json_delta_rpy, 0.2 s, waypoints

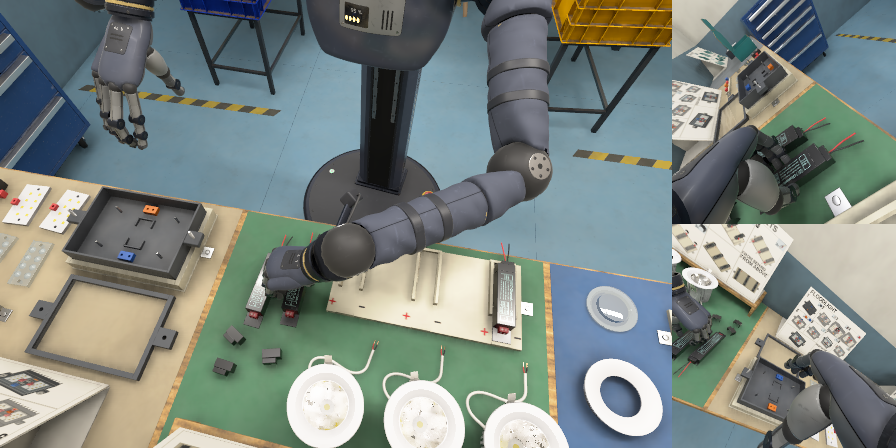R 473 -239 267, 0 0 -100, 100 0 0, 96, tips 15 -12 123, 21 106 124, 4 106 125, -13 107 122, -28 104 102. L 580 7 30, 0 1 -100, -9 100 1, 27, tips 16 -25 125, 21 -67 126, 4 -68 125, -13 -66 122, -27 -65 109. Camera 805 194 698, -46 -20 -86, -34 94 -4

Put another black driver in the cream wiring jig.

{"right": {"position": {"x": -0.2, "y": 0.1, "z": 0.2}}, "left": {"position": {"x": -10.1, "y": 28.3, "z": 30.0}, "rotation": {"roll": -0.1, "pitch": -0.8, "yaw": 0.1}, "grip": 0.13, "thumb": {"thumb_x": 0.6, "thumb_y": -18.7, "thumb_z": -5.7}, "index": {"index_x": 0.1, "index_y": 10.8, "index_z": -2.2}, "middle": {"middle_x": 0.9, "middle_y": 6.0, "middle_z": -1.2}, "ring": {"ring_x": 0.1, "ring_y": 3.8, "ring_z": 0.0}, "little": {"little_x": 0.1, "little_y": 0.2, "little_z": 0.0}}}
